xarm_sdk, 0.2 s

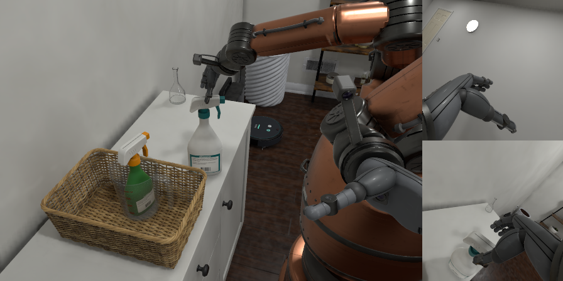R 496 -3 286, 31 11 -95, 41 -91 3, 64, tips 12 1 105, 17 76 105, 4 77 105, -11 77 103. L 164 570 513, 49 87 6, 86 -47 -20, 81, tips 13 10 103, 18 -89 104, 3 -89 105, -11 -90 102. Camera 230 767 735, 25 -76 -60, -95 -30 -1
right.set_servo_cartesian([495.6, -2.7, 285.9, 178.4, -18.9, 24.7])
right.set_gripper_position(670)
right.move_thumb(12.4, 0.8, 104.8)
right.move_index(17.3, 76.5, 105.2)
right.move_middle(3.8, 77.3, 105.2)
right.move_ring(-10.9, 77.5, 102.5)
left.set_servo_cartesian([164.3, 569.9, 513.3, -74.3, -78.2, -44.7])
left.set_gripper_position(850)
left.move_thumb(12.6, 10.3, 103.3)
left.move_index(17.8, -89.0, 104.3)
left.move_middle(3.3, -89.5, 105.3)
left.move_ring(-10.6, -90.1, 102.1)

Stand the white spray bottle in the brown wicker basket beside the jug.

right.set_servo_cartesian([495.1, -3.8, 281.5, 178.4, -18.9, 24.7])
right.set_gripper_position(597)
right.move_thumb(12.4, 3.7, 104.8)
right.move_index(17.3, 70.7, 105.2)
right.move_middle(3.8, 72.5, 105.2)
right.move_ring(-10.9, 73.7, 102.5)
left.set_servo_cartesian([164.6, 569.8, 513.3, -74.3, -78.2, -44.6])
